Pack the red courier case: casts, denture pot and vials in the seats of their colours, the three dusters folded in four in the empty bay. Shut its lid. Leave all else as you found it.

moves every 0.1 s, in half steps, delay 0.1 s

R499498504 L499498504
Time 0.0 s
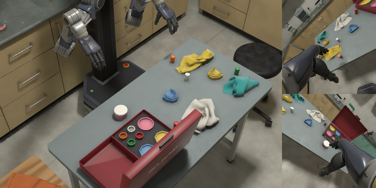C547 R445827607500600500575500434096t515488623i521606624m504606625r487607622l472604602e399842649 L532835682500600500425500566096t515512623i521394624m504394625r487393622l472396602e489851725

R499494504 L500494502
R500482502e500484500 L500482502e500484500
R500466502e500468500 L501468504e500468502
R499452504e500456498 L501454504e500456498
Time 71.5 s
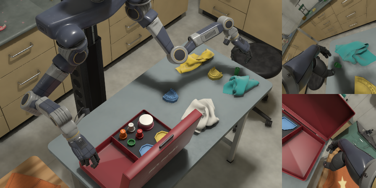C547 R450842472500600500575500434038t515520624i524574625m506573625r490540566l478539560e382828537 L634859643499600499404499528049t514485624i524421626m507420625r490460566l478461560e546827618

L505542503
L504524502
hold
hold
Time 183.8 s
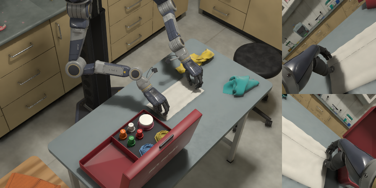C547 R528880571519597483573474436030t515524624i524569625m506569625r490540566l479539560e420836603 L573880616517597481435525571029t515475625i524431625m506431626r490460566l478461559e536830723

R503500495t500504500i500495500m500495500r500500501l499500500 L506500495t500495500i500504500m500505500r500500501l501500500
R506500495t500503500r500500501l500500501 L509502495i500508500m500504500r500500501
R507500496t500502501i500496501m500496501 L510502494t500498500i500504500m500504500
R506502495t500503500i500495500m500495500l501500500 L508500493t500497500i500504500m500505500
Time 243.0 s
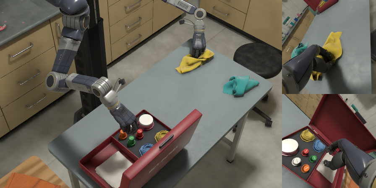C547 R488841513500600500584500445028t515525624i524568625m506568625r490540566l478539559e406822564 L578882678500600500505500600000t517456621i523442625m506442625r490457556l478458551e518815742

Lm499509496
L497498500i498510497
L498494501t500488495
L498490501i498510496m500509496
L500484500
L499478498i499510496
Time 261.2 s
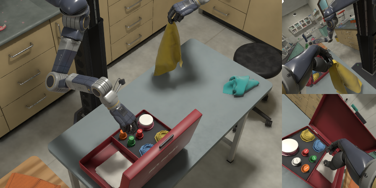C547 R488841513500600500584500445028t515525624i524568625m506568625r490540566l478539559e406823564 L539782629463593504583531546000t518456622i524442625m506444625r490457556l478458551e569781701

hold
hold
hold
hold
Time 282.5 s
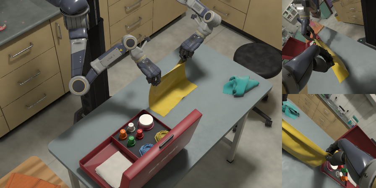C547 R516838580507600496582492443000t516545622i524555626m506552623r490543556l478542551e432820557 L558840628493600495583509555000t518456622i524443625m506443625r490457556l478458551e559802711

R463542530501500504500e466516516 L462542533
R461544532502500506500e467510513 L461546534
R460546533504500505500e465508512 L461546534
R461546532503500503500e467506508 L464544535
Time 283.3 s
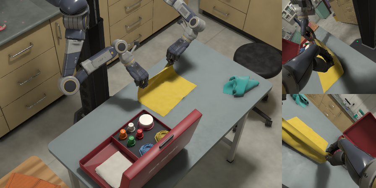C547 R501856593501600500582499443000t516545622i524556626m506552623r490543556l478542551e418825563 L543858641493600494583509555000t518456622i524443625m506443625r490457556l478458551e543814725

R494504502500500503500 L495504504
hold
hold
R509502492501500502500 L506500495505502496500
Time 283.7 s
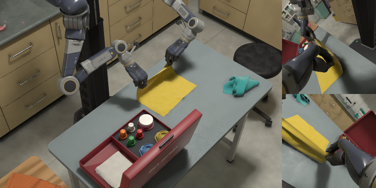C547 R500857594500600500582500443000t516545622i524556626m506552623r490543556l478542551e417825563 L542859641493600495583509555000t518456622i524443625m506443625r490457556l478458551e542815726

R520504483503500503500 L515504487506504492500
R529508475503500503500 L526508478505504490500
R535510470503500503500 L532510472505504490500
R538512467503500503500 L533510471505504490500e536482463
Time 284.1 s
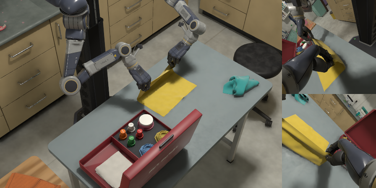C547 R505859590497600501582503442000t516545622i524556626m506552623r490543556l478542551e419826563 L546861638498600499585502553000t518456622i524443625m506443625r490457556l478458551e546813722

R538516467503500503500 L533512471505504490500
R539526466505500506500 L535522470508506488500
R541536464507500508500 L535532467508510485500
R542542463506500510500 L536538465507512483500
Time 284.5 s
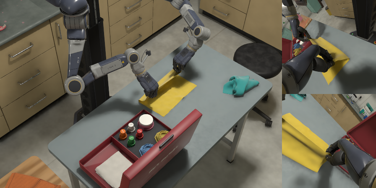C547 R514864583493600505582509443000t516545622i524556626m506552623r490543556l478542551e424826563 L554865631506600504587493549000t518456622i524443625m506443625r490457556l478458551e553810713

R541542464506500510500e541488486 L536538468507510486500
R535534470507500508500 L530530474505508488500
R529524475505500506500 L526522478504508489500
R524520479504500505500 L524516482502506490500
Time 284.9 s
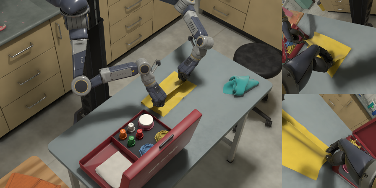C547 R522872576485598510580518443000t516545622i524556626m506552623r490543556l478542551e433824561 L562873624516598508589483542000t518456622i524443625m506443625r490457556l478458551e558808702

R523518480504500505500 L522514483502506490500
R517514483504500505500 L518512487505506490500e513486470
R514510485504500505500 L515510490503506492500
R508504491
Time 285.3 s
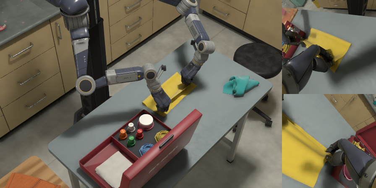C547 R527876572481597513580523444000t516545622i524556626m506552623r490543556l478542551e438822560 L567876620522597509590476537000t518456622i524443625m506443625r490457556l478458551e560807695

L501500502500500497500
hold
hold
hold
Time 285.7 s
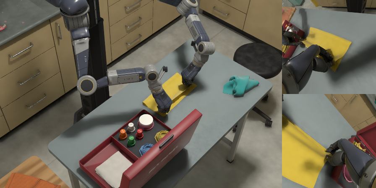C547 R528876572480597514579524444000t516545622i524556626m506552623r490543556l478542551e440822560 L568876620524597509590474536000t518456622i524443625m506443625r490457556l478458551e561806694

hold
R500504497 L501502502500500503500
R502506496 L503508503497502508500
R503508495501500502500 L503512503496502511500
R503510495 L503514503496500511500
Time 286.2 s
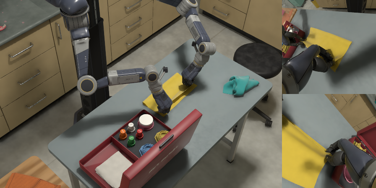C547 R528877571480597514579524444000t516545622i524556626m506552623r490543556l478542551e440822560 L568877620521597508591477536000t518456622i524443625m506443625r490457556l478458551e560807693

R503510495 L503512503497502508500
R503506497501500502500 L501510502497502508500
R500502497t500509496i498492497m499496498r500499502l501499501 L501506502496500511500t499492497i498507498m500507497r500501502l500501501
Rt499498500i499499499m500503501r500499504l500499502 L501502502496500511500t498503500i499501499m500500499r500501504l501502505
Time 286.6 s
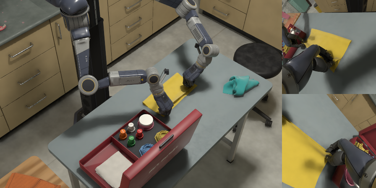C547 R529880571479597515579526445000t516545622i524556626m506552623r490543556l478542551e441822560 L569880620514599505592485535000t518456622i524443625m506443625r490457556l478458551e560808691

R499498498t499489502i499505500m500508502r500496507l501498507 L500500503497500508500t497513502i500494500m501493500r500504507
Ri499504500r500498507 L500500503497500508500t497511502i500496500m500495500r500502507
Rt499486502i500508500m500510501r500499505 L498500501497500508500t499516502i500488501m500488501r500501505l500500502
Rt500492501m500506500r500501503l500500502 L497500500498500507500i500492500m500492500r500499503
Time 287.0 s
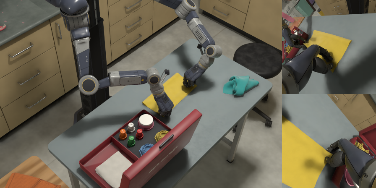C547 R529880570479596515579526445007t515537624i523559625m506559625r490540563l479540557e441822560 L569881620507600502593493536012t515466624i524439625m506438625r490460563l479460556e559809690

R505498496t500496500r500500502 L498496501498500504500t500506500r500500502l500500502
R512496489i500501500 L500492503m500499500
R514496488 L501492502
R512496489 L501492502l500500501
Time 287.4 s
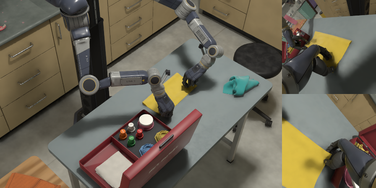C547 R531879569479597515579526445020t515529624i524564625m506565625r490540566l479540559e443821560 L569880620503600501593497536029t515475624i524431625m506431625r490460566l478460558e559809690

R508498493
R502498499e506492495 Ll500501501
hold
hold
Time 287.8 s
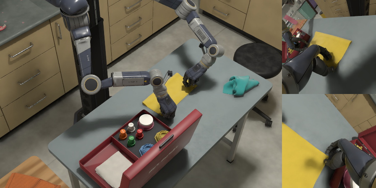C547 R533879567479596515579526445020t515530624i524564625m506565625r490540566l479540559e445820559 L569879620503600501593497536029t515475624i524431625m506431625r490460566l478460559e559809690

R498484501497498497500 L500484503498498501500
R500466500496496495500 L503466503498494504500l501500500
R500456500495496494500 L504456505498492504500
R500454500496494493500 L505452506498492504500e509482516
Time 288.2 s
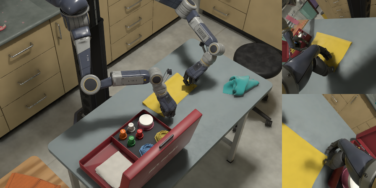C547 R533876567480597513580524446020t515530624i524564625m506565625r490540566l479540559e444819558 L570876620501600501593498538029t515475624i524431625m506431625r490460566l478461559e559808691

R498458504498482494500 L509454511498482504500
R496466511498472494500 L513458515497472503500
R496470517498468494500 L517460520497470503500
R496470520500466494500e488486484 L518460524498468501500
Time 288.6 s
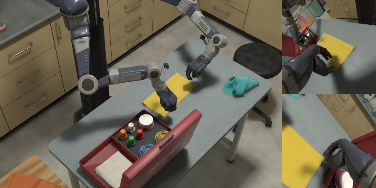C547 R533867568484598509588518456020t515530624i524564625m506565625r490540566l479540559e442817556 L572866622499600499587502550029t515475624i524431625m506431625r490460566l479461559e560806698

R496472522500466494500e488484484 L521460524498468501500
R494474524499466493500e489488488 L522460526497468503500
R493478525499466493500e491490489 L522462526498468504500
R493480525498466494500 L522464526498470504500
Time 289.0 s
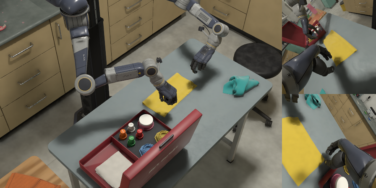C547 R533861573487599504597514480020t515530624i524564625m506565625r490540566l479540559e439814553 L577857627498600497572504569029t515475624i524431625m506431625r490460566l479461559e558806708

R494482524498468494500 L524466527497470503500
R496486525500468494500t500497500i500503500m500502500 L524470527497468503500t500501500m500499500e486496536
R498492525500466494500 L524474527497466503500e485496534
R500498527502466496500t500496500i500504500m500504500 L527478527497466500500i500499500
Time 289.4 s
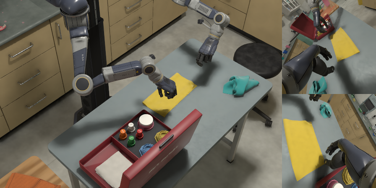C547 R532857578491600500599509505021t515529624i524565625m506565625r490540566l479540559e437812551 L583850633496600494553507585030t515476624i524431625m506431625r490460566l479461559e555806716

R501500528502468496500t500496500i500503500m500504500 L529480527497466500500
R502500530502468496500t500496500i500503500m500504500 L532480528497466500500
R502498530503468497500t500496500i500504500m500504500 L534480529497468500500
R504498531503468497500t500496500i500504500m500503500 L534482529497468500500t500501500i500499500m500499500
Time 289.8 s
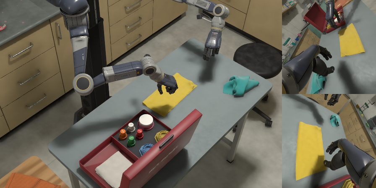C547 R533857584494600498595506530031t515524624i524569625m506570625r490540566l479540559e438811550 L590846639498600491529509595031t515476624i524430625m506430625r490460566l479461559e550807723

R505498530502468496500t500496500i500504500m500504500 L532482528497466500500e486498523
R504500529502468496500t500496500i500503500 L531484526497466500500e486496523
R501500526502468496500t500495500i500504500m500505500 L530484525497466500500
R501498523502468496500 L526486520497466500500t500501500
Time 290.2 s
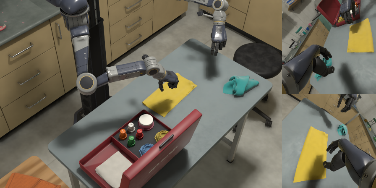C547 R534857591497600499585504553040t515519624i524574625m506574625r490540566l479540559e442810550 L598842645500599489504511599033t515477624i524429625m506429625r490460566l479461559e547807729

R500498518505468496500t500495500i500505500m500505500e520492498 L519490515497466500500
R499498514503470497500 L513492512497468500500
R498500507500482497500 L504494507497482500500
L498496501499494498500
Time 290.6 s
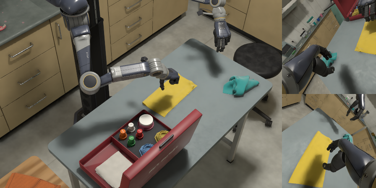C547 R535857595499600500570501571051t515514624i524580625m506580625r490540566l479540559e446808550 L603840649503599487478514597033t515478624i524429625m506429625r490460566l479461559e543808732

hold
hold
hold
hold
R502512509500498500500
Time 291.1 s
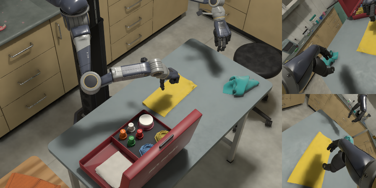C547 R535857595500600500568500573052t515513624i524580625m506581625r490540566l479540559e446809550 L603840649504599486476514596033t515478624i524429625m506429625r490460566l479461559e542809732

R506528516500496500500
R510542523500496500500
R511548528500496500500
R510550526500494500500
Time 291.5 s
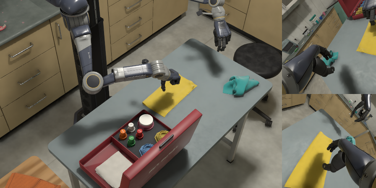C547 R537863598500600500567500575052t515513624i524580625m506581625r490540566l479540559e449811552 L603840649504599486476514596033t515478624i524429625m506429625r490460566l479461559e542809732

R509548522e519512518
R506542516
R502536511
R501532507
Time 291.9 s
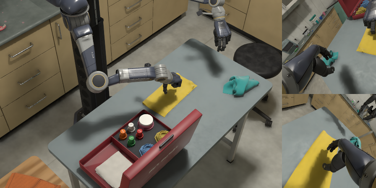C547 R540873603499600500565501576052t515513624i524580625m506581625r490540566l479540559e453814557 L603840649504599486476514596033t515478624i524429625m506429625r490460566l479461559e542809732

R500530506
R498524504
R500518503
hold
